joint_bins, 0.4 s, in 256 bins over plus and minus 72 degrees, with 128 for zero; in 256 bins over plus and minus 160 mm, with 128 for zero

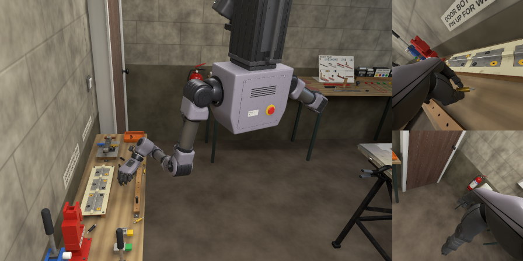R joints 2 62 133 47 -81 37, 454 -396 1216, 0 0 -100, 100 0 0, 96, tips 15 -12 123, 26 105 124, 5 106 125, -16 106 122, -40 102 103. L joints -2 10 80 -34 -100 117, 316 475 896, -7 19 -98, 45 -87 -20, 0, tips 15 -34 124, 21 -56 126, 5 -44 68, -12 -41 60, -27 -39 54. Torso joints 792. Base. Camera -965 788 1892, 77 -43 -46, -46 -88 5

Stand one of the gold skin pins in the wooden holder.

128 128 128 128 128 128 255 128 128 128 128 128 128 128 128 128 128 128 128 128 128 128 126 120 121 98 127 93 0 128 125 126 128 130 127 128 128 126 128 127 126 128 127 127 128 128 128 128
